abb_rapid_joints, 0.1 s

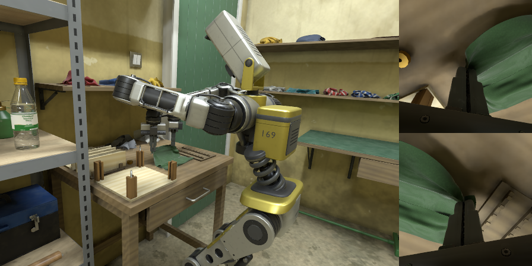R joints 102 18 -109 87 -77 76 25, 467 -49 866, 0 0 -100, 65 -76 0, 1. L joints 104 25 -111 91 -78 75 23, 467 89 866, 0 0 -100, -64 -77 0, 2. Torso joints 332. Base. Camera -298 791 1182, 57 -79 -22, -80 -59 6
T_ROB_R: MoveAbsJ [102.3,18.3,-108.9,87.3,-77.1,75.7,24.9], vmax, fine, tool0;
T_ROB_R: g_MoveTo 1.0;
T_ROB_L: MoveAbsJ [103.5,24.6,-110.6,91.4,-77.6,75.2,23.2], vmax, fine, tool0;
T_ROB_L: g_MoveTo 1.8;
Set_torso [331.8];
Set_base [0.0,0.0,0.0];

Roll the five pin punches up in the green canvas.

T_ROB_R: MoveAbsJ [103.8,19.0,-108.2,89.9,-76.1,77.0,26.5], vmax, fine, tool0;
T_ROB_R: g_MoveTo 0.0;
T_ROB_L: MoveAbsJ [105.1,25.6,-109.9,94.2,-76.9,76.3,25.0], vmax, fine, tool0;
T_ROB_L: g_MoveTo 0.0;
